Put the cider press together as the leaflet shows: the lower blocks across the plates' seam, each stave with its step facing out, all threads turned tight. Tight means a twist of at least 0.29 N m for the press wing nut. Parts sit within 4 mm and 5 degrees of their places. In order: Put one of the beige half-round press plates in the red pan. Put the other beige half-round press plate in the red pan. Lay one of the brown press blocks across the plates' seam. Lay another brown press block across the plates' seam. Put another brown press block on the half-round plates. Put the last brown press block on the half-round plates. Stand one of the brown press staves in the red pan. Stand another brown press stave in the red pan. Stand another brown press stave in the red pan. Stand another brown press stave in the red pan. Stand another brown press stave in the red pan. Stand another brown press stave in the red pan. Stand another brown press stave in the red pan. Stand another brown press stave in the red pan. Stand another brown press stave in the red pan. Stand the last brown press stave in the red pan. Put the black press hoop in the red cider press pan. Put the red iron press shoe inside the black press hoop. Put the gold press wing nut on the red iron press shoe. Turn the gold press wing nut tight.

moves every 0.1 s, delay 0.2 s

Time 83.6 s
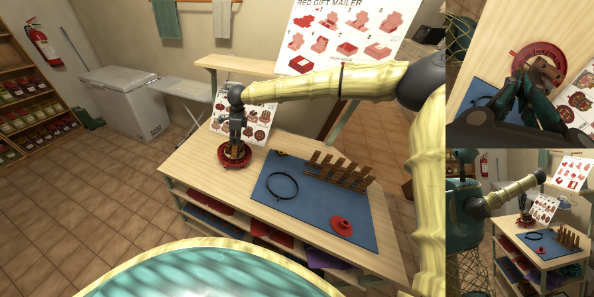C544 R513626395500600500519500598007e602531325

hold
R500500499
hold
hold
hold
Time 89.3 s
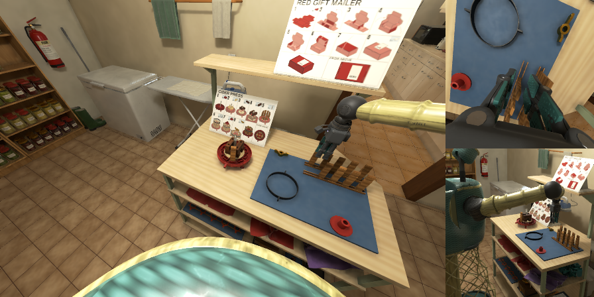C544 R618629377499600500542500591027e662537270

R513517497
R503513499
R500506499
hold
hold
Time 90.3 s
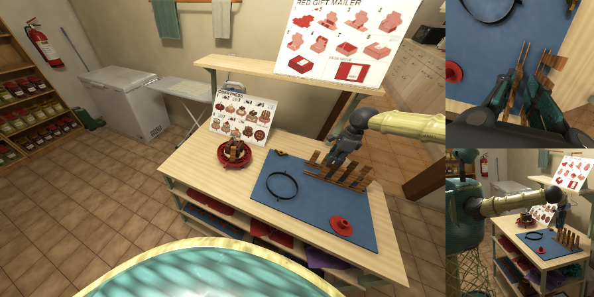C544 R631639374499600500545500589027e666542266

R499513500
hold
R499500500
R499499500501501500474
hold
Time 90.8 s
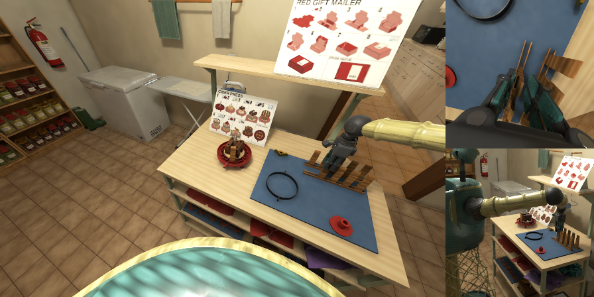C544 R630647374499600500545500589027e666545268

R500500500500500500500
hold
hold
hold
hold
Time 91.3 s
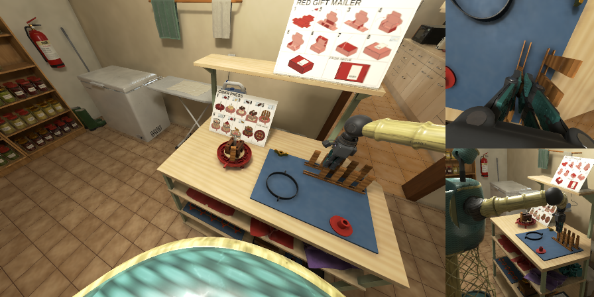C544 R630647374499600501545500589007e666546268

R499500500
R498500500
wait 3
R499489500
R497478501500501500500e501494495
R488472504500504500500
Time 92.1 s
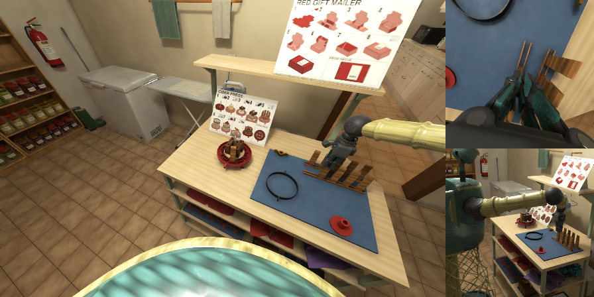C544 R630647374499600501545500589007e666545268

R478472508500507500500
R467473513500511499500
R459476515499515499500
R455479516499516500500
R454480516500516500500
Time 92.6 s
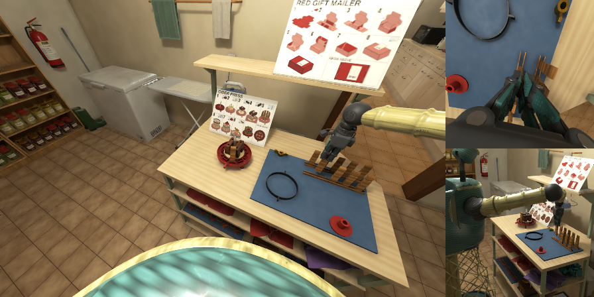C544 R621633378500600501555499584007e662539270

R453482516500516500500
R453483517500516500500
R452483518500516500500
R452483518501516501500
R453484517501517501500
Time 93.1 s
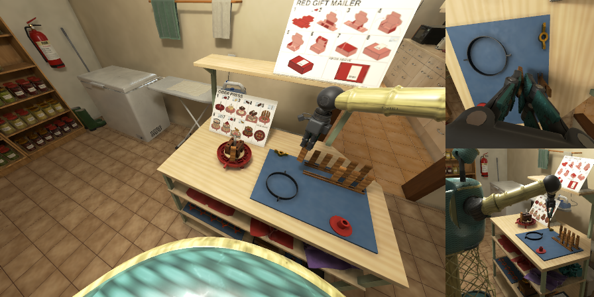C544 R596623386500600500578500563007e649529286

R454484516500517500500
R454484517500516500500
R453484517500516500500
R453483517501516500500
R453483517501516500500
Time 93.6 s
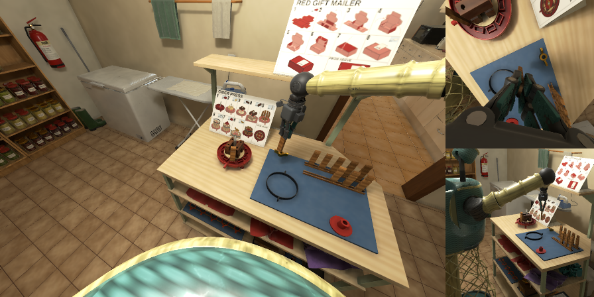C544 R570614396499600500594501535007e632521300

R453484517500516500500
R454484517500516500500
R454484517501517501500
R453484516501517501500
R453485516500516500500
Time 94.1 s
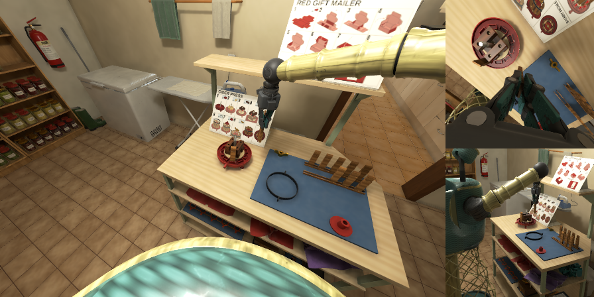C544 R546606404499600500600501508007e611515312

R453488517500516500500
R451496518501517500500
R453505517501516500500
R459517515501514500500
R467528513501512500500
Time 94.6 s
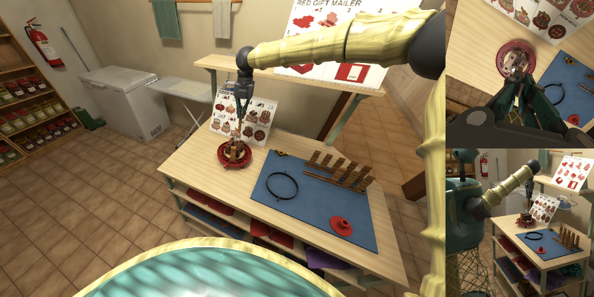C544 R520598414499600500597501475007e588512321

R476539509501509500500
R484547505501506501500
R492549502
R497546500500501500500e494520510
R499536499e495514506
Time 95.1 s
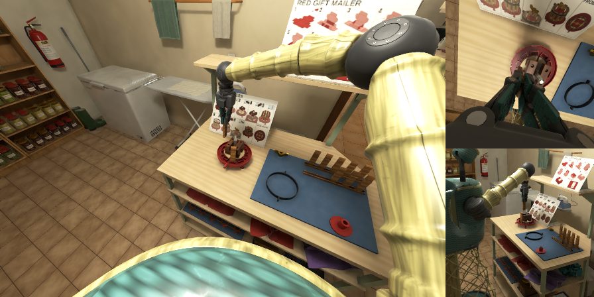C544 R500615421499600501588502453007e572522330

R500523499
R500511499
hold
hold
hold
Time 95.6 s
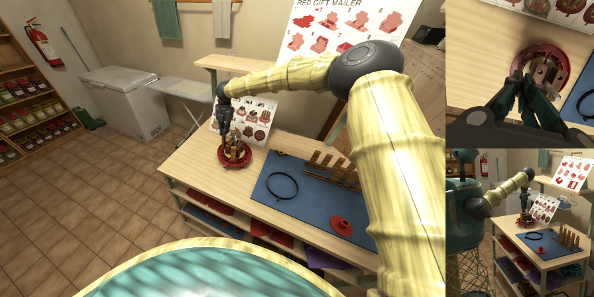C544 R499632421499600501588502452007e570529334

hold
hold
R501499500
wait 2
R500500500
hold
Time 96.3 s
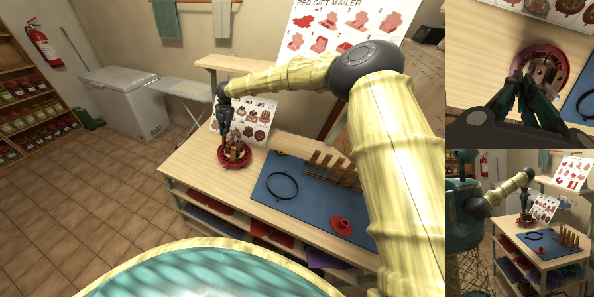C544 R500632421499600501588502452007e570529334

hold
R500501500
R500503500
R500505499
R500505499
R500505500
R500505500
R500506500
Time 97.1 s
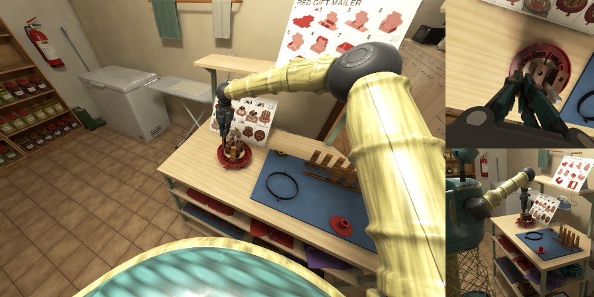C544 R500634421499600501588502452007e570530334

R499506500
R500505500
R500505500
R500505499
R500505499
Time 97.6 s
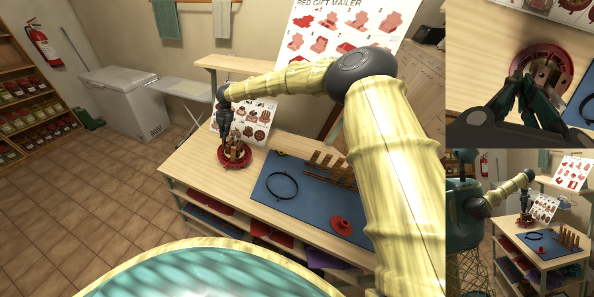C544 R500637421499600501588502452007e570532335

hold
hold
hold
R500500500500500500510
R500500500500500500508
hold
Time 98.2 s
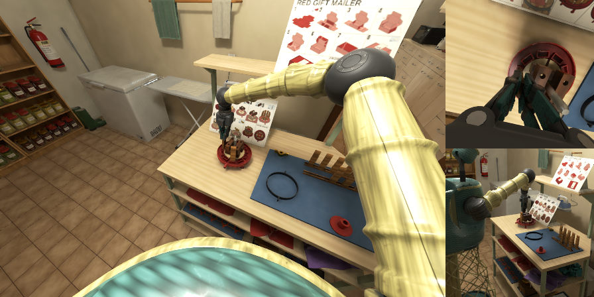C544 R500639421499600501588502452007e570533336

R499500500
hold
R500493500
R500482500
R504471498500501500500
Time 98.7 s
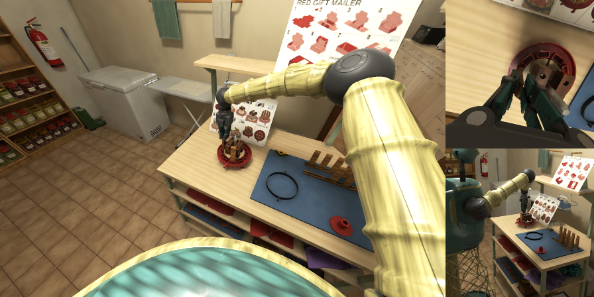C544 R500639421499600501588502452016e570533336

R510466496500503500511
R521468493500506500500
R534475487500510500500
R544483484500514500500e531474479
R549491482499515500500e532477479
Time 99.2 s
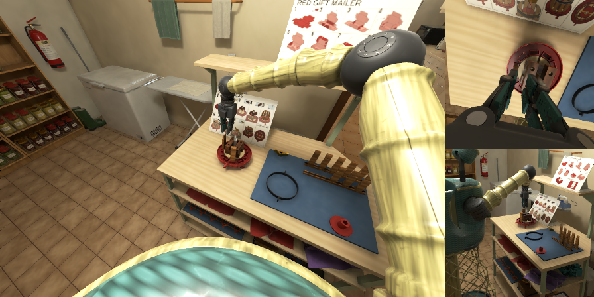C544 R505625419499600502585502448026e575524331

R550497481499515500500
R550500481499515500500
R549502481499515500500
R550503481499515499500
R551503481499516499500
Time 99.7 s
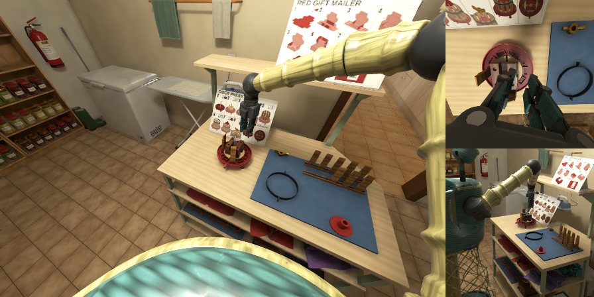C544 R531620410499600502568502426027e593512319

R550504481499516499500
R549504482500515500500
R549503482500515500500e523490477
R549503481499515499500
R549503481499515499500
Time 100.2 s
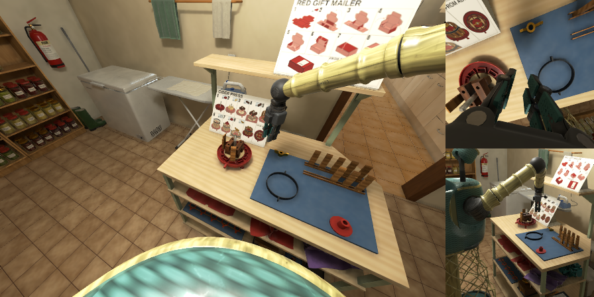C544 R556622400499600501545501411027e610506307

R549504481499515500500
R549504482500516500500
R549504481500516499500
R548502482499515499500
R548503482499515500500
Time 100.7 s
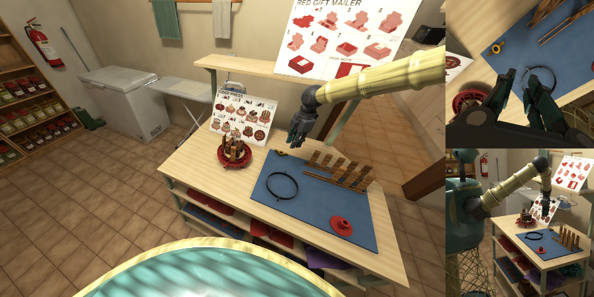C544 R584624390499600501518501402027e623503294

R549504481499515500500
R550504481500515499500
R549504481500515499500
R548506482499515500500
R549508482499515500500
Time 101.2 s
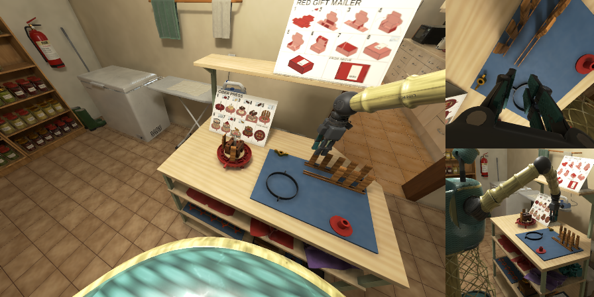C544 R611626380499600501488501401027e634502281

R545512483500514499500
R539516485500512499500
R526518490500509499500
R512519496
R503513499
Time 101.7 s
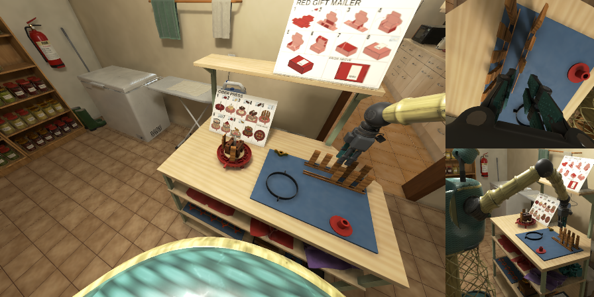C544 R640632369499600501459500409027e644506271

R501505499
R500500499500500500500
hold
hold
hold
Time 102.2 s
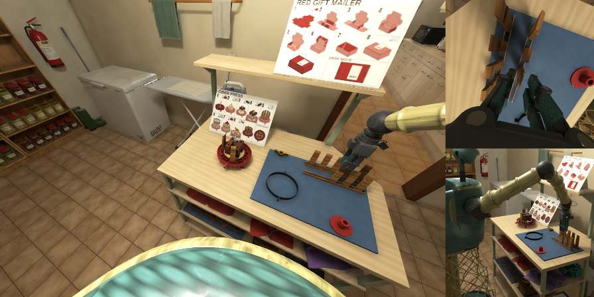C544 R643638368499600501456500410027e646508272

R498500500
R497500500
hold
hold
hold
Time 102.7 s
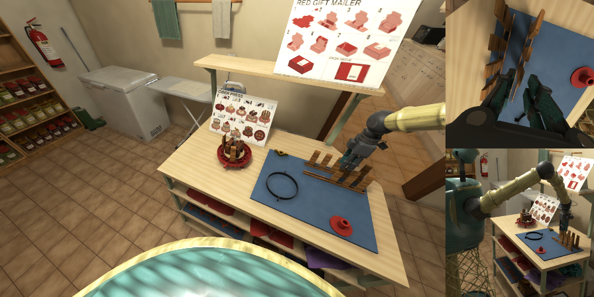C544 R643638368499600501456500410027e645508272

R500508499
R500517499499501500500
R499520500e498507512
R499517501
R499510499
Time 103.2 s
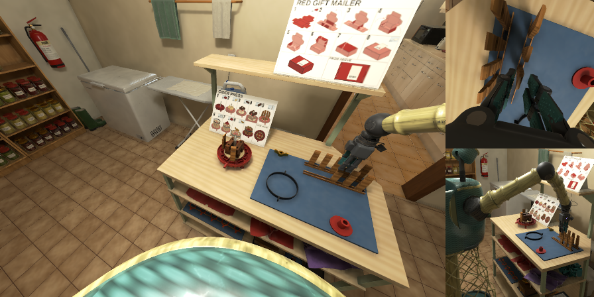C544 R643641368499600500455500411027e646510274

hold
hold
R499499501500500500474
hold
hold
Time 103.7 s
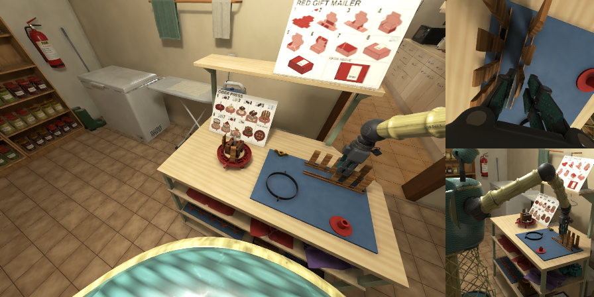C544 R643647368499600500455500411027e645512277

hold
hold
hold
R499489500
R497478501500499500500
R489474504500494500500
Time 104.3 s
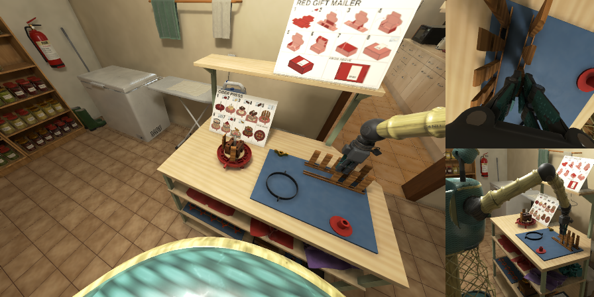C544 R643647368499600500455499411007e645512277

R479477508500489500500
R472482512500485500500
R468487514500482500500
R468491514500481500500
R468492513500482500500
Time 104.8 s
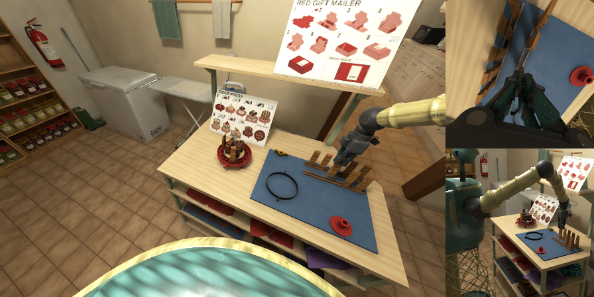C544 R635635371499600500469500405007e643507275

R467493514500482500500
R466493515500482500500
R467495514500482500500
R467496514500481501500
R467495514500482501500
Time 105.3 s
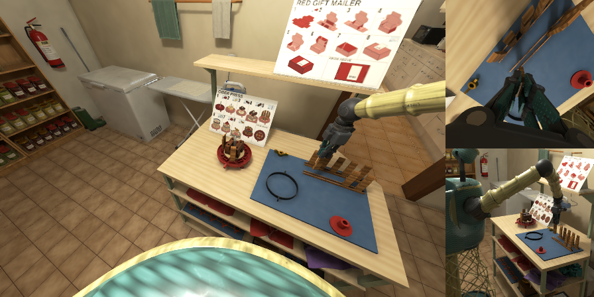C544 R617631379500600500504500400007e637507282

R467495514500482500500
R467495514500482500500
R467495514500482501500
R467495514500481501500
R468496514500481500500
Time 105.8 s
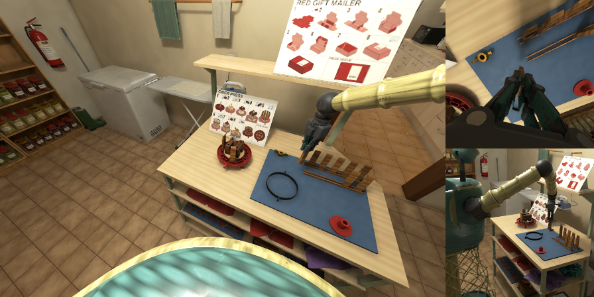C544 R600629386501600499535499406007e632509290

R467496514501482500500
R466495514501482500500
R467495513500482500500
R467495514500482501500
R467496515500482501500
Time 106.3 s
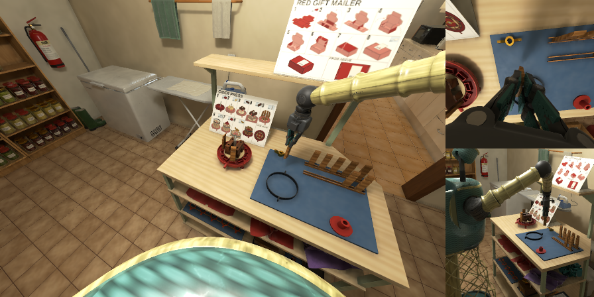C544 R580626394501600500568499427007e625511299

R467496514500482500500
R467495514501482500500
R467495514501482500500e482505515
R467497513500482500500e481506516
R467497514500482500500e482508516
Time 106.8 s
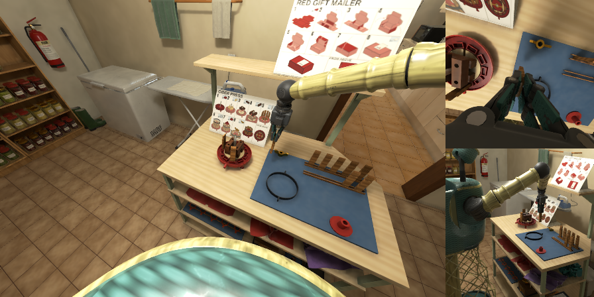C544 R562624402501600500589499455007e617515308

R467498514500481501500e483509516
R467500513500481501500e482511516
R468501514501482500500
R468504513501483500500
R473510511500486500500
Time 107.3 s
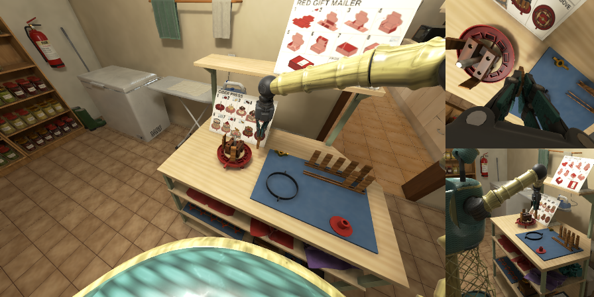C544 R544622410501600500599499489007e606520318

R480516508500489500500
R490520504500494501500
R498518501
R501512500501500500500
R500503500
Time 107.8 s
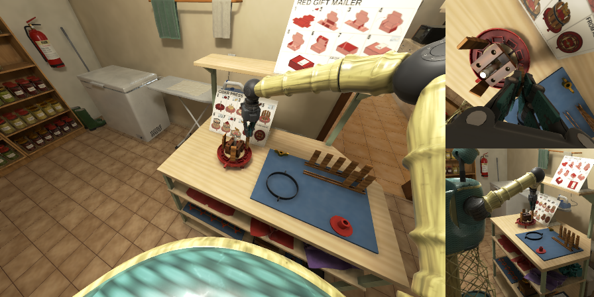C544 R532628415501600501599499513007e598527325

hold
hold
hold
hold
R501500500
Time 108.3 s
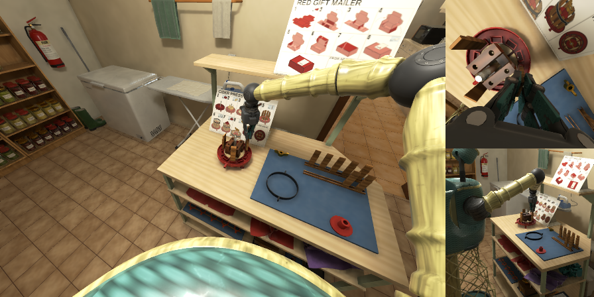C544 R532632415501600501599499513007e598528326

hold
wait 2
R500501499
R500503499
R499504499
R499505499
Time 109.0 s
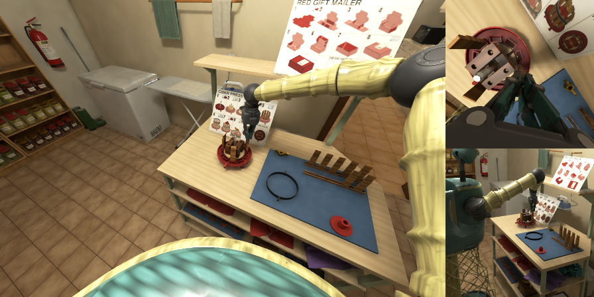C544 R532632415501600501599499513007e598529326

R499505499
R500505499
R500506500
R500506500
R500506500
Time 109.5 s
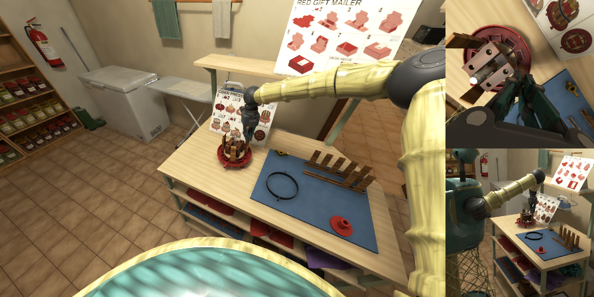C544 R532635415501600501599499513007e598530326

R500505500
R499505500
R499505500
R500503500
hold
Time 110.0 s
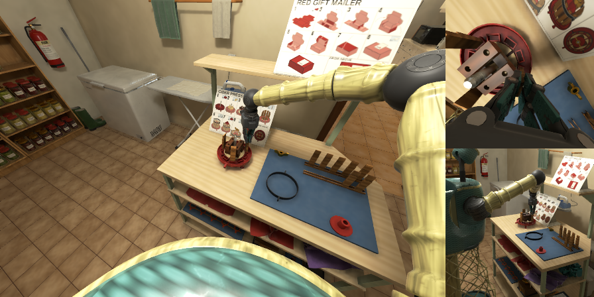C544 R532638415501600501599499513007e598532327

hold
R500500499500500500510
R500500499500500500508
R500500500
hold
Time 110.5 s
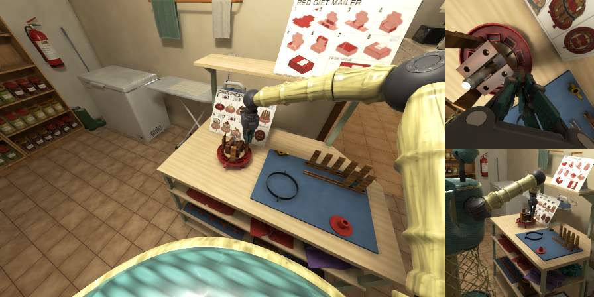C544 R532639415500600501599499513015e598532327

R500494500
R500483500
R503476499500499500500
R510476497500497500500
R523481495499493500511
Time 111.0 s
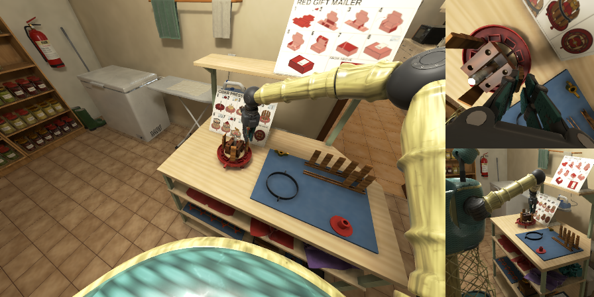C544 R532635415501600501599499513016e599530326

R538487493499488500500
R549493491500486500500
R552496489500485501500
R552498489499485501500
R552500490499484500500e534503478
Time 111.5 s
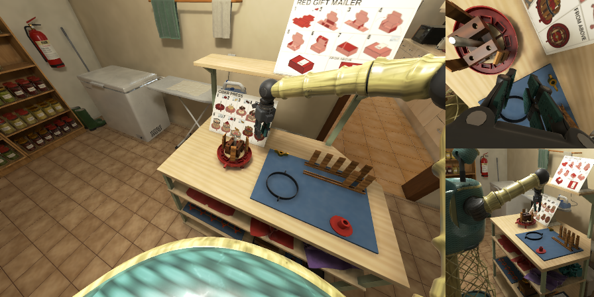C544 R551626411500600502595499532027e611527318

R551502490499484500500
R551502490500485500500
R553502489500485500500
R553501489499485500500
R552502489499485500500
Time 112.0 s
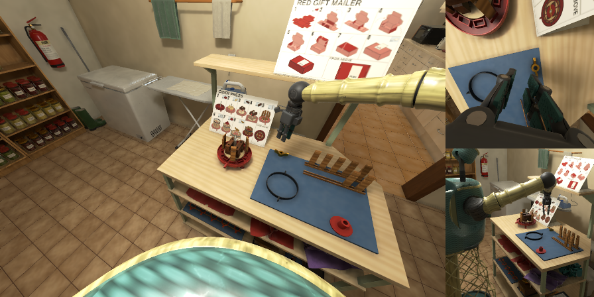C544 R577627406499600501583500556027e632530306

R551503490500485499500
R550504490500484499500
R550506490500484500500
R547510491500486500500
R542514492499488500500
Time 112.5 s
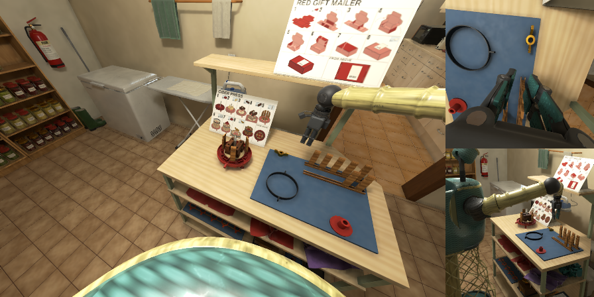C544 R609629399499600501560500580027e647536292

R530517494499491500500
R514518497500495499500
R504513499
R500506499
hold
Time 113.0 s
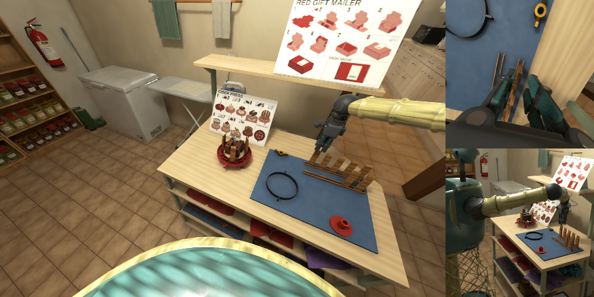C544 R626637396499600500545500589027e655543285

hold
R499499501
R498504501
R497513500
R497519500
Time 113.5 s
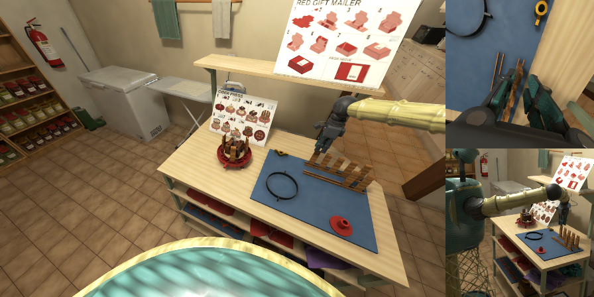C544 R626638396500600500546500589027e655544286

R499519500
R500514500
R500506499501500501500
hold
R499499500500500500500
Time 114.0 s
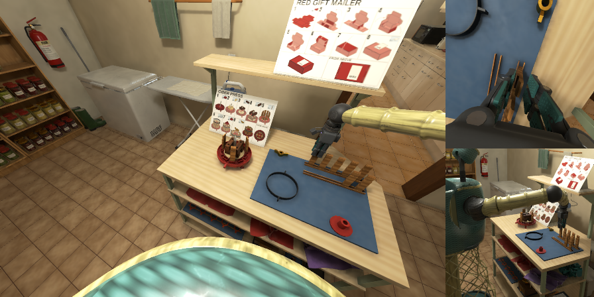C544 R625647396499600500546500589027e655547288

hold
R499500500500500500474
hold
hold
hold
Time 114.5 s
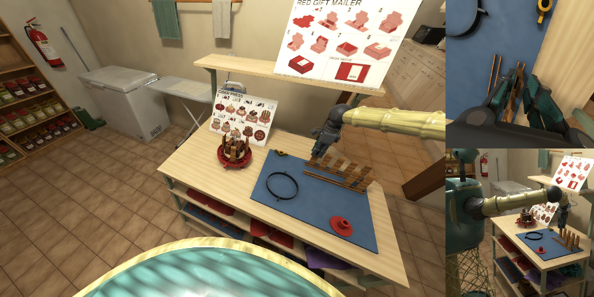C544 R625647396499600501546500589019e655548287

hold
hold
hold
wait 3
R499499500
hold
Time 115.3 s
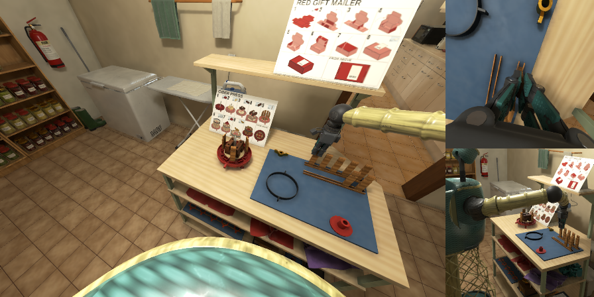C544 R625647396499600501546500589007e655548287

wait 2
R499489500
R497477500
R487471501500503500500
R475472502500506500500
R463473505499508499500
R456475506499509500500
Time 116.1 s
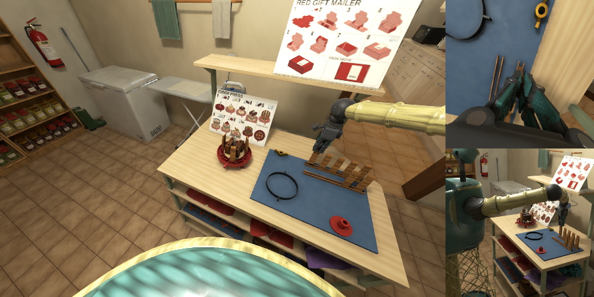C544 R623639396499600501547500588007e655544286

R453477506500510500500
R452479504500510500500
R452480505500510500500
R450482506500511500500
R449483506500511501500
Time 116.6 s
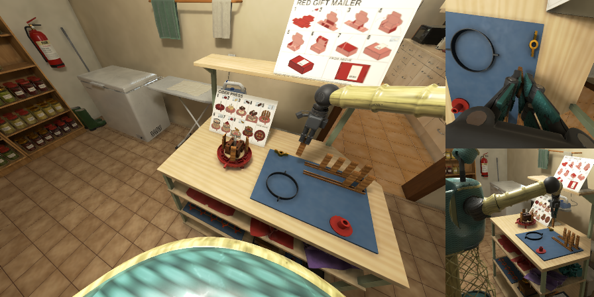C544 R602627399499600501560500580007e646533293

R450482507500511501500
R451482506500511500500
R451483506500510500500
R450482506500510500500
R450482506500511500500
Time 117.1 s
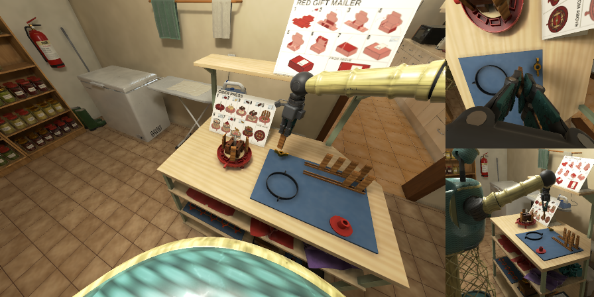C544 R572616402499600501577500564007e631525303

R450482505500511501500
R451482505501511501500
R452482506501511500500
R451483506500510500500
R449484506500510500500
